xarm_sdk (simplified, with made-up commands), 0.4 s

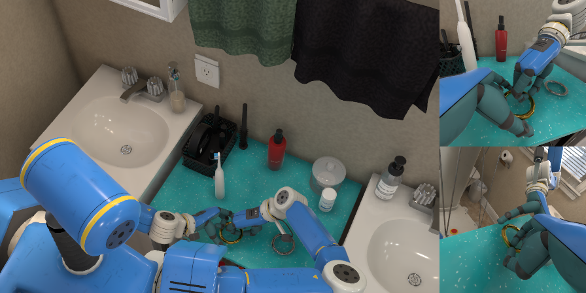R 398 -224 784, -8 13 -99, -26 96 15, 0, tips 18 36 105, 19 55 107, 6 45 62. L 388 -192 794, -4 -72 -70, -100 8 -3, 59, tips 15 3 125, 15 -97 126, 6 -44 75. Camera -207 -388 2207, 52 19 -83, 33 -95 -1
right.set_servo_cartesian([398.3, -224.2, 783.9, 171.4, -2.5, -164.6])
right.set_gripper_position(0)
right.move_thumb(17.7, 36.1, 105.4)
right.move_index(18.7, 55.1, 107.4)
right.move_middle(6.5, 44.7, 62.5)
left.set_servo_cartesian([388.4, -191.9, 793.7, -177.9, -45.7, -96.2])
left.set_gripper_position(521)
left.move_thumb(15.1, 3.4, 124.6)
left.move_index(15.2, -97.4, 125.7)
left.move_middle(6.1, -43.6, 74.6)

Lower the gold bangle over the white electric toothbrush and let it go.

right.set_servo_cartesian([398.3, -224.3, 783.9, 171.4, -2.5, -164.6])
right.move_thumb(18.7, 41.7, 103.8)
right.move_index(20.4, 47.2, 102.5)
right.move_middle(6.5, 44.7, 62.4)
left.set_servo_cartesian([387.8, -192.0, 795.9, -177.9, -45.3, -96.5])
left.move_thumb(15.5, 3.4, 124.6)
left.move_index(15.6, -96.9, 125.7)
left.move_middle(6.1, -43.6, 74.7)
